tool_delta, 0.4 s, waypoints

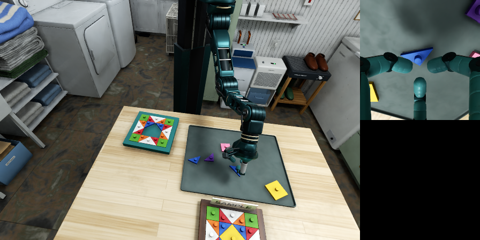R 269 674 385, 0 100 1, 13 -1 99, 24, tips 0 -20 136, 17 10 137, -18 10 136. Base. Camera 732, 3 73 69, 100 -4 0

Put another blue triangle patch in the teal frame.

R490502515500500499501t500501500i500501500m500500500 B500500500
